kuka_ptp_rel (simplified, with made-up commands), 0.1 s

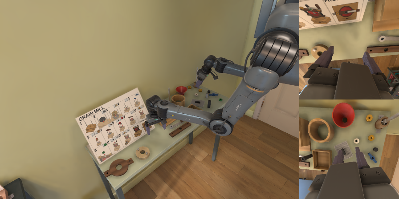R joints -10 -1 4 112 -5 -83 4, 435 -270 143, 32 -2 -95, -6 -100 0, 40. L joints 13 -1 3 79 -17 -91 -22, 510 235 89, 2 -1 -100, -58 -81 0, 94. Torso joints 597. Base. Camera 52 892 908, 48 -65 -59, -84 -53 -9

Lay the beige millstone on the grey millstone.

L: PTP_REL {A1 0.64, A2 1.04, A3 2.40, A4 -1.41, A5 -0.37, A6 0.54, A7 -1.07}
